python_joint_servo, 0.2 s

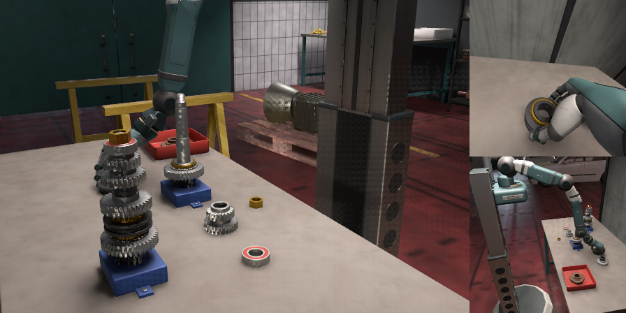R joints 17 101 66 -31 38, 633 -142 799, 30 29 -91, 69 -72 0, 46, tips 16 6 125, 14 89 125, 6 44 67. Torso joints 936. Base. Camera 983 873 1201, -54 -78 -31, -82 58 -2
arm.servo_j([0.298, 1.759, 1.159, -0.534, 0.655])
arm.gripper.move(0.046)
arm.move_thumb(0.016, 0.006, 0.125)
arm.move_index(0.014, 0.089, 0.125)
arm.move_middle(0.006, 0.044, 0.067)
torso.move(0.936)
base.move(0.000, 0.000, 0.000)

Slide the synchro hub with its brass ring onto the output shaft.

arm.servo_j([0.298, 1.721, 1.209, -0.545, 0.656])
arm.gripper.move(0.031)
arm.move_thumb(0.018, 0.047, 0.117)
arm.move_index(0.019, 0.047, 0.118)
arm.move_middle(0.006, 0.044, 0.065)
